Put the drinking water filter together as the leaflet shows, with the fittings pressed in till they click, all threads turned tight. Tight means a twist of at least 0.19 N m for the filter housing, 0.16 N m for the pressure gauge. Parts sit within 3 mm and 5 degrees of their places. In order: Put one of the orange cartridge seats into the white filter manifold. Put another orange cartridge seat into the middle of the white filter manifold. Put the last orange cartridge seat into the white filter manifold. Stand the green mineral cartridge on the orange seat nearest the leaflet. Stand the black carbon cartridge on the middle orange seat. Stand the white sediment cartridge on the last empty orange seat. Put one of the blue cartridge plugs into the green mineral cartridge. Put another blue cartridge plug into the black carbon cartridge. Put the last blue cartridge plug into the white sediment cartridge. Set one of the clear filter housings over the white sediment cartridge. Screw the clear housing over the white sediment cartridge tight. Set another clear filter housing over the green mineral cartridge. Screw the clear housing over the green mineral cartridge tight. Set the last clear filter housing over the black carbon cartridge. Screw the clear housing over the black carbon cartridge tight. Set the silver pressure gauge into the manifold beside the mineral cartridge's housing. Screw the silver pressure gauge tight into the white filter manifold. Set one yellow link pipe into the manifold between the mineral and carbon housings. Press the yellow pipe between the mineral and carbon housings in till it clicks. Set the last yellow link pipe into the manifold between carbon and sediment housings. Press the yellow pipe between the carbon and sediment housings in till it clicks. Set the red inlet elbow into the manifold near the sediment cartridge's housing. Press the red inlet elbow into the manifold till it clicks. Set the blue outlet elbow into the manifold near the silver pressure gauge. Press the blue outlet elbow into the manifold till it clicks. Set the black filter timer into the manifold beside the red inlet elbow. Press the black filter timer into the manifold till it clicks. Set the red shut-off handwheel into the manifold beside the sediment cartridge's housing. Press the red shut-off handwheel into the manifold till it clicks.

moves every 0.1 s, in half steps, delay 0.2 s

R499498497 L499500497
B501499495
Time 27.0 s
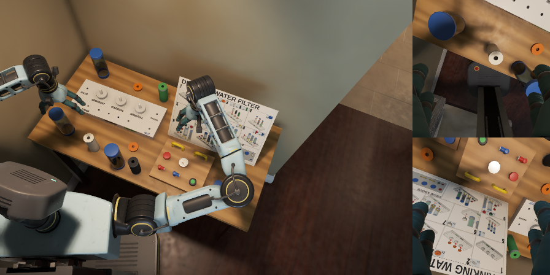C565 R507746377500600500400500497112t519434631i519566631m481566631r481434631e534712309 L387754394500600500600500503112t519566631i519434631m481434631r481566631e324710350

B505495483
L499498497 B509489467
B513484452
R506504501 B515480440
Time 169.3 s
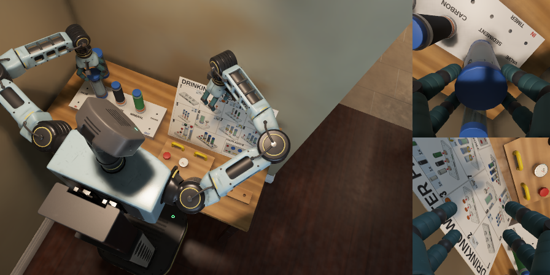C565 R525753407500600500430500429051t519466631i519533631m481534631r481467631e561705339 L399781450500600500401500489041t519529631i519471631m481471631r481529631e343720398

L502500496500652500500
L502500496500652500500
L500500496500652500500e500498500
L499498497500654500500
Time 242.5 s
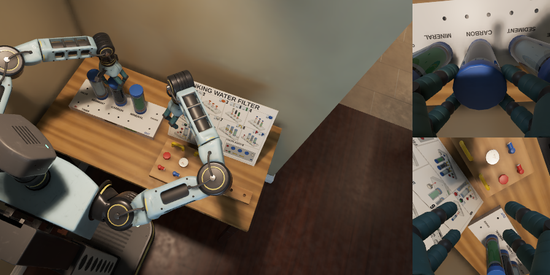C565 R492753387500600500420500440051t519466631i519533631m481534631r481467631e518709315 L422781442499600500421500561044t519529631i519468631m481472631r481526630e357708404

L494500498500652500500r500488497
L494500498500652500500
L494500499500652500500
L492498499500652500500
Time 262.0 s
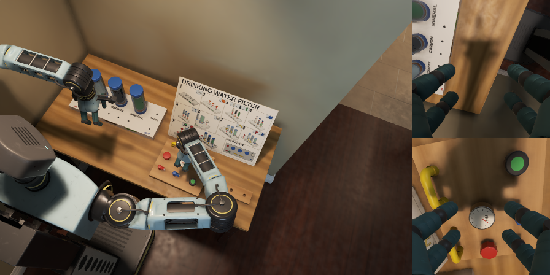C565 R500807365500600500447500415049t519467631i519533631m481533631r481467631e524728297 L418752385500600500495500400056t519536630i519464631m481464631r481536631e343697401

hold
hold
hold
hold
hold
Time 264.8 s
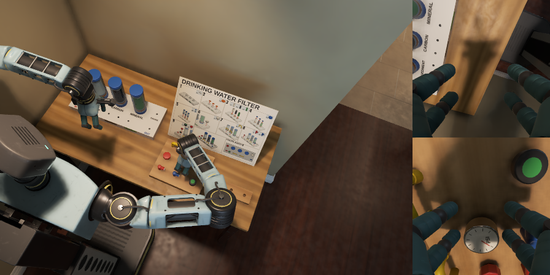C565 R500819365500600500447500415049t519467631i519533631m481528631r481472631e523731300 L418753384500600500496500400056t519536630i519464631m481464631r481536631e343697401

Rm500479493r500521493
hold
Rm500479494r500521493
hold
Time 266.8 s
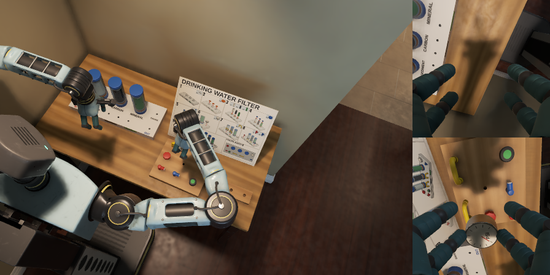C565 R496778373500600500445500416049t519467631i519533631m481526631r481475631e522719305 L418753384500600500496500400056t519536630i519464631m481464631r481536631e343697401

R421498629502510501500
R421498629502510501500
R421500629502510501500
R422500630503510499500
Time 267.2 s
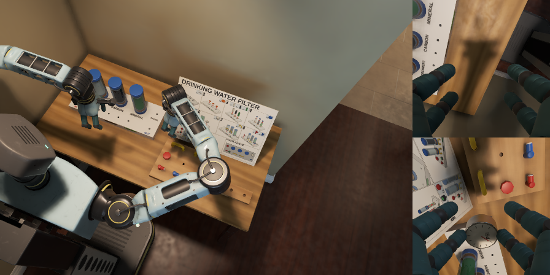C565 R484777394500600499441499419049t519467631i519533631m481526631r481475631e515715328 L418753384500600500496500400056t519536630i519464631m481464631r481536631e343697401

R424506626503510499500
R433534610504508500500
R445566587504506500500
R466602555e444550550
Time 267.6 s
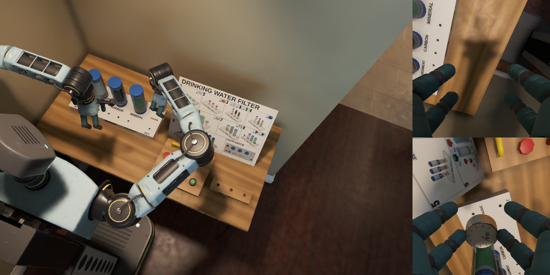C565 R471778417500600498436499423049t519467631i519533631m481526631r481475631e500717347 L418753384500600500496500400056t519536630i519464631m481464631r481536631e343697401

R484622526e465554531
R497616507
R500594500
R499558497
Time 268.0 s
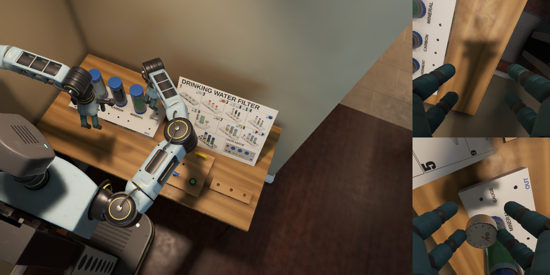C565 R467795424500600499435500424049t519467631i519533631m481526631r481475631e493725354 L417753384501600500496500400056t519536630i519464631m481464631r481536631e343697401

hold
hold
hold
R501500498
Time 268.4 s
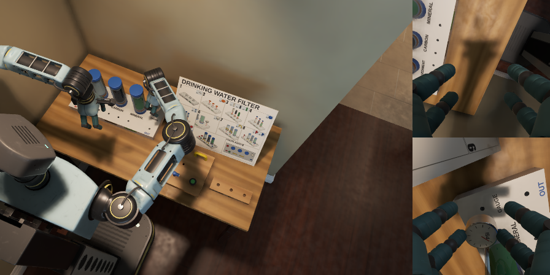C565 R467803424500600500435500424049t519467631i519533631m481526631r481475631e492728354 L417753384501600500496500400056t519536630i519464631m481464631r481536631e343697401

hold
R502508496501500503500
R501522492502500505500
R502534490
R502540490503500503500
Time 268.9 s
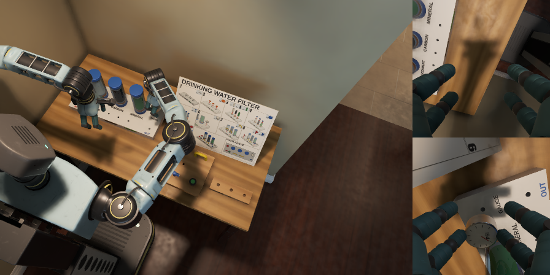C565 R467804424500600500435500424049t519467631i519533631m481526631r481475631e493729354 L417753384501600500496500400056t519536630i519464631m481464631r481536631e343697401

R501536494
R500528496
R499518497
hold
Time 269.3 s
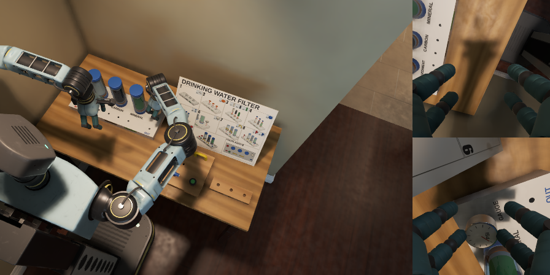C565 R468810423498600502435500424049t519467631i519533631m481526631r481475631e493732353 L418753384501600500496500400056t519536630i519464631m481464631r481536631e343697401

hold
R501500498
hold
hold
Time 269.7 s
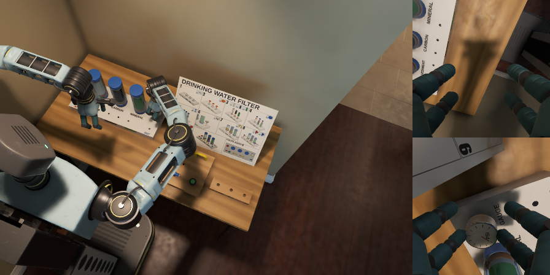C565 R467812423498600502435500424049t519467631i519533631m481526631r481475631e493732354 L417753384501600500496500400056t519536630i519464631m481464631r481536631e343697401

hold
hold
hold
R500498496
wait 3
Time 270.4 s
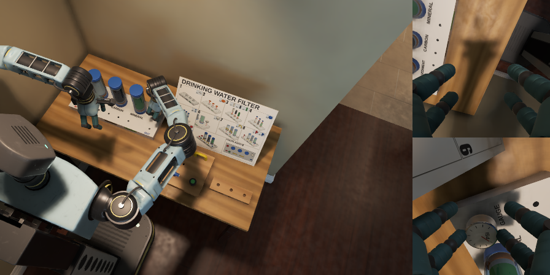C565 R468812423498600502435500424049t519467631i519533631m481526631r481475631e493732353 L417753384501600500496500400056t519536630i519464631m481464631r481536631e343697401

R499506497
R499512497500502500500
R499512497500512500500
R496506494500526500500
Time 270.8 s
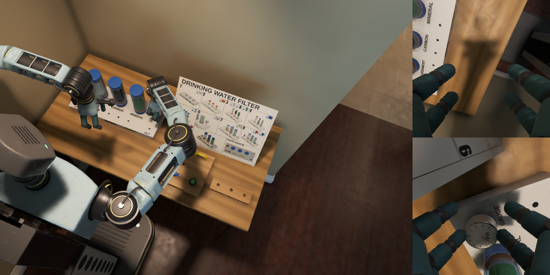C565 R468812423498600502435500424049t519467631i519533631m481526631r481475631e493733353 L417753384501600500496500400056t519536630i519464631m481464631r481536631e343697401

R493502491500552500500
R492500488500576500500
R488500488500594500500
R487500490500596500500
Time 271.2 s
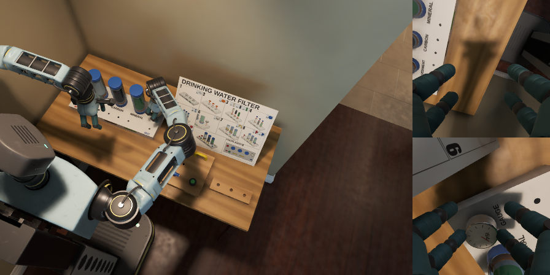C565 R467813423498600502419500441049t519467631i519533631m481526631r481475631e493733353 L417753384501600500496500400056t519536630i519464631m481464631r481536631e343697401

R491500492500572500500
R494500493
hold
R500500496500506500500
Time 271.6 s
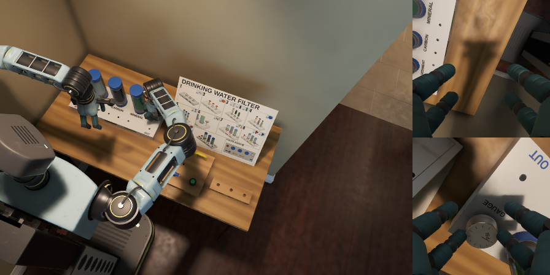C565 R465813422499600503402500480049t519467631i519533631m481526631r481475631e493732354 L417753384501600500496500400056t519536630i519464631m481464631r481536631e343697401

hold
hold
hold
R502502496m500489497r500511497
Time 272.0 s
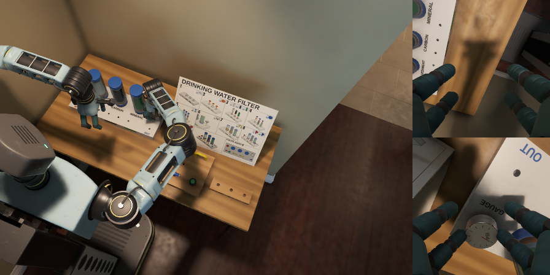C565 R465813422499600503402500482049t519467631i519533631m481526631r481475631e493732353 L417753384501600500496500400056t519536630i519464631m481464631r481536631e343697401

R502502496500498500500m500501500r500501500
R502504496499494497500t500498500i500502500m500502500r500498500
R503504497499486497500t500495500i500505500m500504500r500496500
R506504501499456497500t500497500i500503500m500503500r500496500
R512504503499424497500t500499500
R515502506498398499500
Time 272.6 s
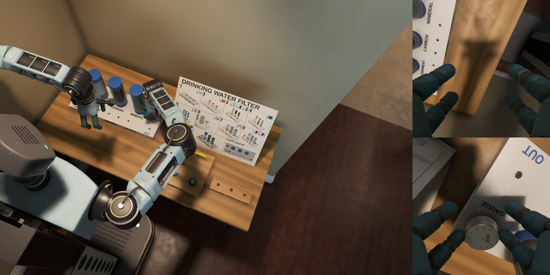C565 R465814422500600503403501478055t519464631i519535631m481529631r481472631e493733354 L418753384501600500496500400056t519536630i519464631m481464631r481536631e343697401

R514502508496386498500m500506500r500494500
R512502512496382498500r500494500
R510502513496386498500
R507502509498418499500
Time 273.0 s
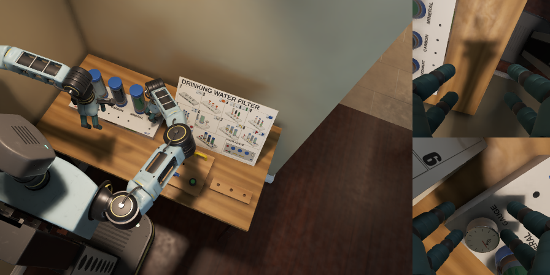C565 R467815423499600501428500430055t519464631i519536631m481533631r481468631e492734354 L418753384501600500496500400056t519536630i519464631m481464631r481536631e343697401

R502500505500452500500
hold
hold
R501498498501500498500
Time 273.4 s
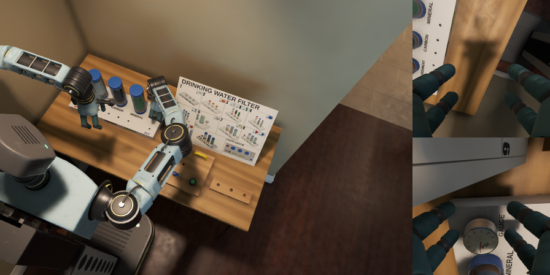C565 R468815425499600500465499406055t519464631i519536631m481536631r481465631e490736355 L417753384501600500496500400056t519536630i519464631m481464631r481536631e343697401

hold
hold
hold
Rt500512500i500488500m500488500r500512500
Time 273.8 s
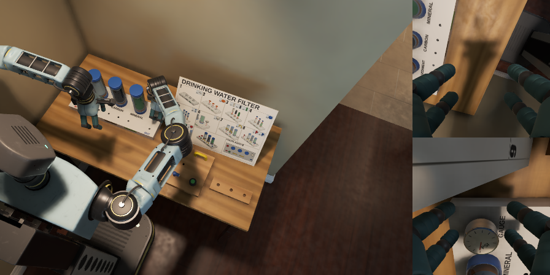C565 R469815425500600500466500406055t519464631i519536631m481536631r481465631e490736355 L417753384501600500496500400056t519536630i519464631m481464631r481536631e343697401

hold
Rt500502500i500498500m500498500r500502500
R499500497t500510498i500483496m500483496r500517496
R498500495500510500500t500521492i500468487m500467486r500533486
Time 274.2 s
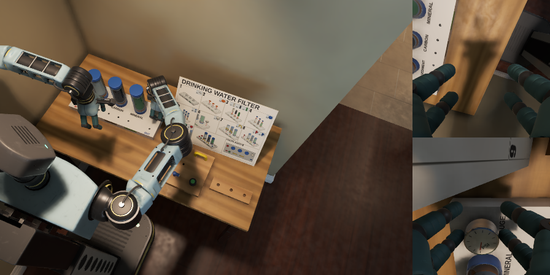C565 R469815425500600500466500406039t519472631i519528631m481529631r481472631e490736355 L417753384501600500496500400056t519536630i519464631m481464631r481536631e343697401

R496500494500526500500t500533485i500454474m500453473r500547473
R493498491500554500500t500523488i500467479m500455474r500545474
R490498487502580501500t500485507i500521509m500498501r500502501
R488498486502600501500t500484507i500523510e505490498
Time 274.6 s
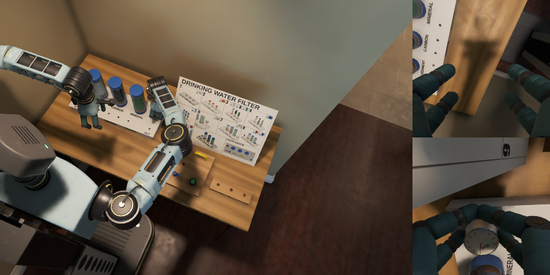C565 R468815424500600500450500414000t519491625i519501622m481525631r481475631e490735355 L418753384501600500496500400056t519536630i519464631m481464631r481536631e343697401

R486498487502610501500m500497501r500503501e503488499
R483500488500612500500m500495500r500504500
R482500490500608500500t500498500m500493499r500505499
R488500493499578502500i500502500
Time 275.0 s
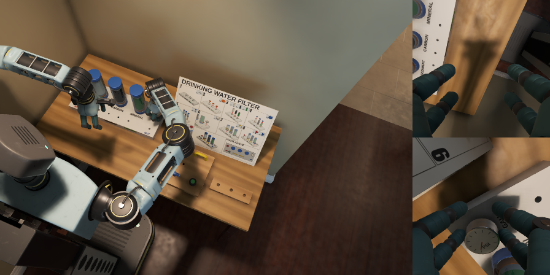C565 R466815422500600501414500450030t519476631i519522631m481528632r481474632e492734354 L417753384501600500496500400056t519536630i519464631m481464631r481536631e343697401

R493500495t500501500m500491499r500505499
Rm500491498r500506499
Rm500490498
Rm500489497r500506498
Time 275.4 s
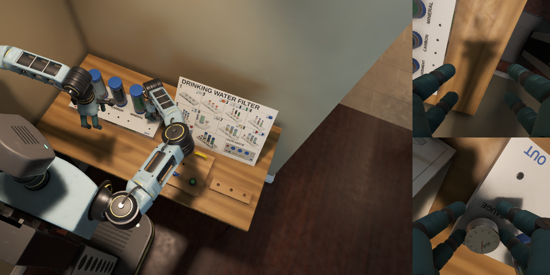C565 R465815422500600500402500481031t519477631i519524631m481527632r481474632e492733355 L417753384501600500496500400056t519536630i519464631m481464631r481536631e343697401

Rr500507498
Rt500491500i500508500m500498498r500498499
Rm500499498r500497499
R503500499500478500500m500499498r500496499
R508498501500442500500m500500498r500496499
R513498506501408498500r500496500
